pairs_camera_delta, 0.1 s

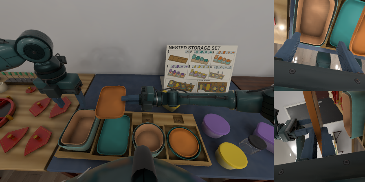R -53 38 474, -100 3 -3, 0 73 68, 10. L -235 47 403, 0 73 69, 100 2 -2, 71. Base. Head 3 43. Camera 517, 0 -73 -68

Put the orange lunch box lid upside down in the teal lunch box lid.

R: position x=-15 y=+3 z=-1 rotation rx=+0.0 ry=+0.2 rz=+0.1 grip=-10 | L: position x=+47 y=-13 z=+2 rotation rx=+0.0 ry=-1.0 rz=-1.0 grip=+3 | base forward=+0 left=+0 turn_left=+0.0 | head pan=-0.1 tilt=+0.0
